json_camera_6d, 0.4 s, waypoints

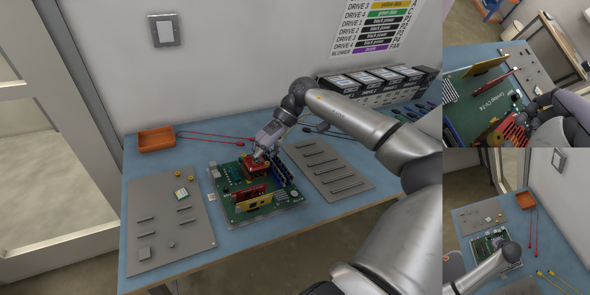R 123 35 556, 1 74 67, -87 34 -36, 13, tips 14 21 90, 14 57 92, 6 37 62, -8 34 55. Base. Head -30 42. Camera 477, 0 -74 -67
{"arm": {"position": [0.123, 0.035, 0.556], "rotation": [0.494, 0.580, -0.648, -0.870, 0.336, -0.362], "gripper": 0.013, "thumb": [0.014, 0.021, 0.090], "index": [0.014, 0.057, 0.092], "middle": [0.006, 0.037, 0.062], "ring": [-0.008, 0.034, 0.055]}, "base": [0.000, 0.000, 0.000], "head": [-0.525, 0.732]}

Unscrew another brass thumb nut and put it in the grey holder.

{"arm": {"position": [0.129, 0.039, 0.560], "rotation": [-0.045, 0.669, -0.742, -0.999, -0.028, 0.035], "gripper": 0.013, "thumb": [0.015, 0.021, 0.090], "index": [0.014, 0.057, 0.092], "middle": [0.006, 0.037, 0.062], "ring": [-0.008, 0.034, 0.055]}, "base": [0.000, 0.000, 0.000], "head": [-0.527, 0.732]}
